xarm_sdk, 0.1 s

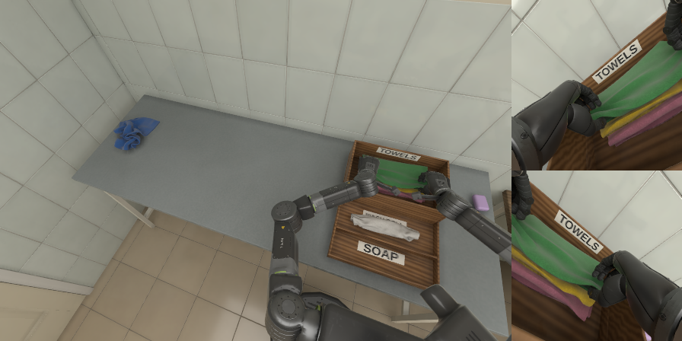R 682 -163 81, 33 4 -94, 94 9 33, 24, tips 15 28 124, 21 67 125, 4 67 125, -12 64 122, -28 66 109. L 685 45 81, 36 -3 -93, -93 8 -36, 26, tips 15 -27 124, 21 -68 126, 4 -69 125, -12 -69 122, -27 -70 109. Base. Camera 8 235 1010, 48 25 -84, 36 -93 -7
right.set_servo_cartesian([682.3, -163.0, 81.4, 160.6, -0.3, 95.8])
right.set_gripper_position(209)
right.move_thumb(15.1, 28.5, 124.0)
right.move_index(20.7, 66.9, 124.9)
right.move_middle(4.4, 67.4, 124.9)
right.move_ring(-12.2, 64.4, 121.6)
right.move_little(-27.7, 65.8, 109.2)
left.set_servo_cartesian([685.3, 45.5, 81.1, -158.8, -0.2, -94.7])
left.set_gripper_position(233)
left.move_thumb(15.3, -27.2, 124.4)
left.move_index(21.0, -68.1, 125.6)
left.move_middle(3.8, -68.9, 125.4)
left.move_ring(-12.5, -68.8, 121.5)
left.move_little(-27.2, -69.8, 109.4)
base.move(0.0, 0.0, 0.0)

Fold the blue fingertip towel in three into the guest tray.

right.set_servo_cartesian([682.2, -162.8, 81.8, 160.6, -0.3, 95.8])
right.set_gripper_position(280)
right.move_thumb(14.7, 23.0, 124.3)
right.move_index(20.7, 68.9, 124.9)
right.move_middle(4.5, 68.9, 125.0)
right.move_ring(-12.2, 69.9, 121.5)
right.move_little(-27.7, 72.1, 109.2)
left.set_servo_cartesian([685.4, 46.0, 80.7, -158.7, -0.2, -94.7])
left.set_gripper_position(300)
left.move_thumb(15.3, -23.2, 124.4)
left.move_index(21.0, -70.9, 125.7)
left.move_middle(3.8, -70.9, 125.6)
left.move_ring(-12.5, -70.4, 121.3)
left.move_little(-27.8, -73.3, 109.4)
base.move(0.1, 0.2, 0.0)
